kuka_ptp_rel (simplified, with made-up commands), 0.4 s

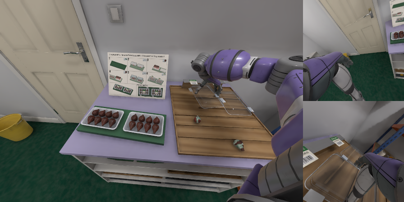R joints 112 80 -96 82 59 -97 123, 396 -616 888, 0 0 -100, -49 -87 0, 96, tips 16 -17 120, 21 108 123, 4 109 123, -13 108 121. L joints 31 67 54 115 79 -113 7, 349 471 1112, 0 0 -100, -100 0 0, 96, tips 15 12 123, 21 -106 124, 4 -106 125, -13 -107 122. Torso joints 396. Base. Head -34 42. Camera 166 -47 1282, 61 -42 -68, -56 -83 0

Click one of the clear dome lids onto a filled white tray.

R: PTP_REL {A1 5.30, A2 -1.84, A3 -4.98, A4 15.12, A5 -2.28, A6 -0.36, A7 -0.08}
R: GRIP(94.4)
R: SET_thumb({thumb_x -0.6, thumb_y 1.6, thumb_z 0.0})
R: SET_middle({middle_x 0.0, middle_y -2.4, middle_z 0.5})
L: PTP_REL {A1 0.05, A2 0.08, A3 0.01, A4 -0.05, A5 0.06, A6 -0.01, A7 0.02}
